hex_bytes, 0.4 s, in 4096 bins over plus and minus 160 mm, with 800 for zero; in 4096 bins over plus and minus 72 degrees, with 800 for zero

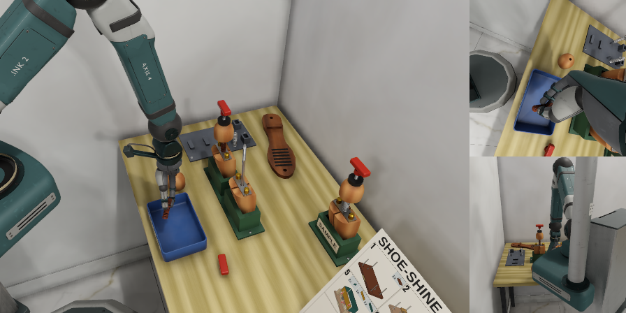R -148 807 658, 0 80 -60, 2 60 80, 6, tips 16 35 124, 21 55 124, 4 58 125. Base. Camera 1687, 3 69 72, 100 -4 0

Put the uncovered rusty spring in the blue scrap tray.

82486D8AA80E8017E9FFF800800800800800800800800800800800800
